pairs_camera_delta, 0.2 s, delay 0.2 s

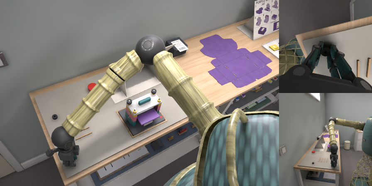R -325 317 1074, -10 63 77, -2 -78 63, 23. Base. Camera 1097, 10 -62 -78

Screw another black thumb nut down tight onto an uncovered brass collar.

position x=+4 y=-9 z=-7 rotation rx=+0.1 ry=-0.5 rz=-0.6 grip=-9 | base forward=+0 left=+0 turn_left=+0.0
